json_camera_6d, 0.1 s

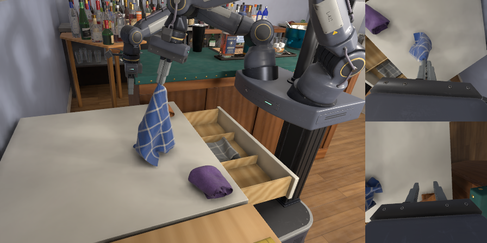R -224 -138 1017, -13 87 47, -25 -48 84, 37. L -67 -130 734, -29 86 42, -93 -36 11, 2. Base. Camera 1301, 4 -87 -49
{"right": {"position": [-0.224, -0.138, 1.017], "rotation": [-0.961, 0.009, -0.277, -0.247, -0.485, 0.839], "gripper": 0.037}, "left": {"position": [-0.067, -0.130, 0.734], "rotation": [-0.246, 0.362, -0.899, -0.925, -0.365, 0.106], "gripper": 0.002}, "base": [0.000, 0.000, 0.000]}

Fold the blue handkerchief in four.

{"right": {"position": [-0.224, -0.138, 1.017], "rotation": [-0.961, 0.009, -0.277, -0.247, -0.485, 0.839], "gripper": 0.037}, "left": {"position": [-0.069, -0.100, 0.726], "rotation": [-0.278, 0.344, -0.897, -0.917, -0.372, 0.142], "gripper": 0.000}, "base": [0.000, 0.000, 0.000]}
